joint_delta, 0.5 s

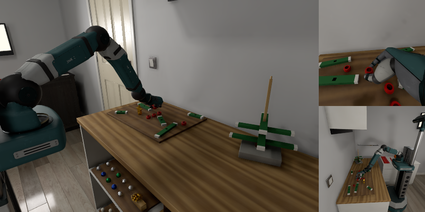R joints -16 60 89 -22 56, 735 234 870, 29 60 -74, 90 -43 0, 11, tips 15 28 124, 15 65 125, 7 44 68. Torso joints 678. Base. Camera 26 -726 1322, 57 74 -35, 78 -62 -4

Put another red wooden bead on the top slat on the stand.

R583379583536502489t500508498i501492497m500501496 B500500500
